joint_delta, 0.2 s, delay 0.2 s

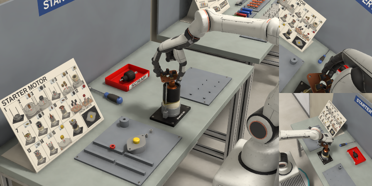R joints 14 -22 121 -1 53 -35, 501 -53 223, 0 1 -100, 100 1 0, 70, tips 21 21 177, 34 112 178, 9 112 178, -14 60 80, -31 59 72. Torso joints 437. Base. Camera -232 1410 1109, 44 -74 -51, -86 -52 0

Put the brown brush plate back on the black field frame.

R552523482526507435485t501510499i499495499m500495499r500500500l501500500 B500500500
